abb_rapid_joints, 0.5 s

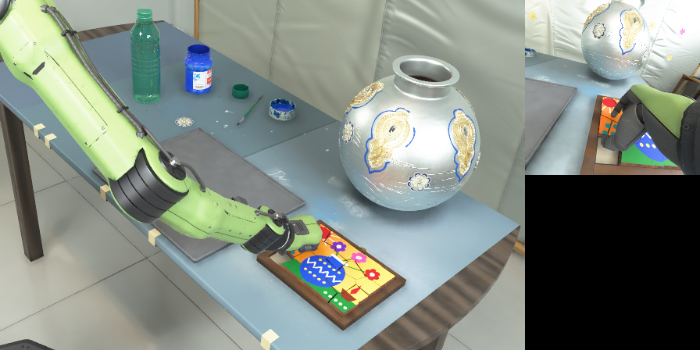R joints -27 53 67 3 90, 351 -579 33, 38 14 -91, 74 -65 21, 25, tips 15 19 124, 15 76 126, 6 43 69, -10 41 62. Torso joints 774. Base. Camera -647 -832 932, 77 26 -58, 37 -92 8
MoveAbsJ [-26.5,52.9,67.1,2.7,89.7], vmax, fine, tool0;
g_MoveTo 25.1;
Set_thumb [15.4,19.3,124.4];
Set_index [15.2,75.6,125.7];
Set_middle [6.2,43.1,69.4];
Set_ring [-10.0,41.0,61.8];
Set_torso [774.5];
Set_base [0.0,0.0,0.0];

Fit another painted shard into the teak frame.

MoveAbsJ [-27.4,53.4,67.9,2.2,90.5], vmax, fine, tool0;
g_MoveTo 27.2;
Set_thumb [14.6,17.2,124.4];
Set_index [15.3,75.7,125.7];
Set_middle [6.2,43.2,69.7];
Set_ring [-10.0,41.0,62.1];
